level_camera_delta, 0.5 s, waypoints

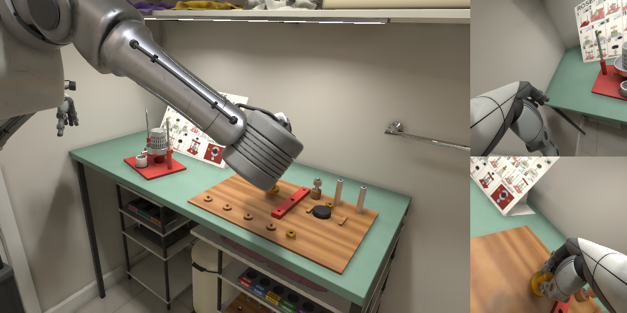R 135 449 898, 0 100 0, 33 0 94, 14, tips 16 34 134, 26 63 135, 7 66 135, -11 44 65. L -568 338 1029, 0 100 0, 17 0 -99, 104, tips 9 10 133, 25 -112 135, 6 -113 135, -11 -113 131. Base. Camera 1370, 1 38 92, 100 -3 0

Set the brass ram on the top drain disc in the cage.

R389455515500461500486t502525491i498489495m499486494r500501496 L499500500 B500501500
